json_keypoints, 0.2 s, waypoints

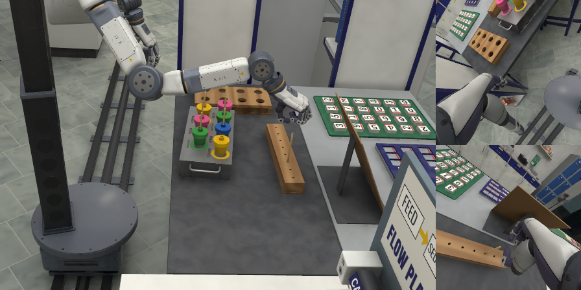R 611 -565 189, 7 -2 -100, 91 -41 7, 7, tips 17 31 107, 18 63 108, 6 43 74, -10 40 66, -21 39 60. L 267 82 130, -23 18 -96, -78 55 29, 96, tips 15 12 123, 21 -106 124, 4 -106 125, -13 -107 122, -28 -104 102. Base. Camera -28 -1654 953, 29 77 -57, 95 -30 7
{"right": {"points": [603.0, -562.1, 308.4, 598.8, -559.4, 187.8, 623.6, -570.6, 189.7], "thumb": [17.4, 31.0, 106.6], "index": [18.0, 63.3, 107.5], "middle": [5.9, 43.4, 73.9], "ring": [-9.7, 40.2, 65.6], "little": [-21.0, 38.9, 59.7]}, "left": {"points": [294.9, 61.0, 244.6, 221.5, 114.2, 146.9, 312.5, 50.7, 112.9], "thumb": [15.1, 12.0, 123.1], "index": [21.1, -105.7, 124.2], "middle": [4.0, -106.2, 125.3], "ring": [-12.6, -106.9, 121.5], "little": [-28.2, -104.4, 102.2]}, "base": [0.0, 0.0, 0.000]}

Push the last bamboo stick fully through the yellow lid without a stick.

{"right": {"points": [606.1, -566.6, 298.4, 602.7, -564.4, 177.6, 627.5, -575.9, 179.8], "thumb": [16.9, 31.2, 106.0], "index": [18.0, 63.0, 107.3], "middle": [5.7, 43.8, 73.6], "ring": [-9.7, 40.2, 65.3], "little": [-20.7, 38.9, 59.8]}, "left": {"points": [294.6, 61.2, 244.7, 221.1, 114.3, 147.0, 312.1, 50.8, 113.0]}, "base": [0.0, -0.2, 0.000]}
